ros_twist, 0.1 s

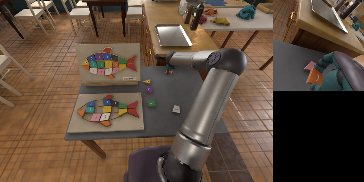R 701 -131 67, 4 -2 -100, 88 -47 4, 33, tips 15 21 124, 24 70 126, 7 69 125, -10 41 58, -21 40 52. Base. Head -3 52. Camera 18 149 704, 62 -3 -79, -5 -100 0

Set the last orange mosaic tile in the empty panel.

twist: {linear: {x: -0.157, y: 0.222, z: -0.007}, angular: {x: 0.03, y: -0.06, z: 0.27}}
gripper: {position: 0.018}
thumb: {thumb_x: 0.000, thumb_y: 0.000, thumb_z: 0.000}
index: {index_x: 0.000, index_y: 0.000, index_z: 0.000}
middle: {middle_x: 0.000, middle_y: 0.000, middle_z: 0.000}
ring: {ring_x: 0.000, ring_y: 0.000, ring_z: 0.000}
little: {little_x: 0.000, little_y: 0.000, little_z: 0.000}
cmd_vel: {linear: {x: 0.000, y: 0.000}, angular: {z: 0.00}}
head: {pan: 0.00, tilt: 0.00}
